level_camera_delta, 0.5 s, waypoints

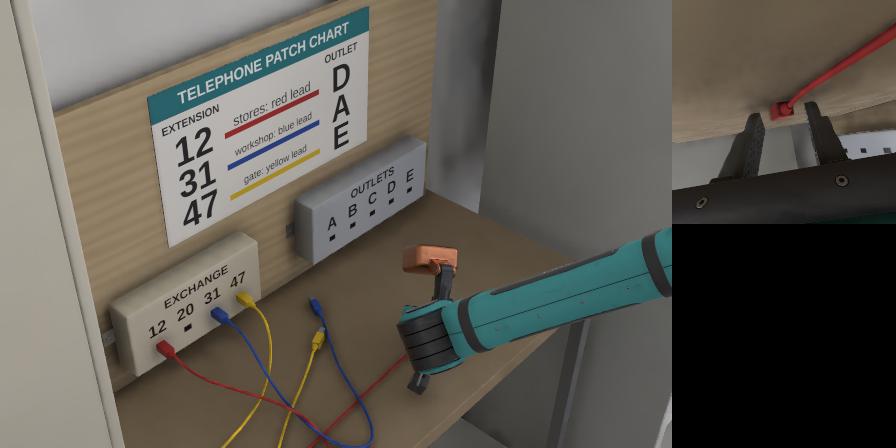R 168 937 1045, 17 58 80, -98 0 21, 39. Camera 955, 0 58 81, 100 0 0

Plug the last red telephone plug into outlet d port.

R500502502499499500461
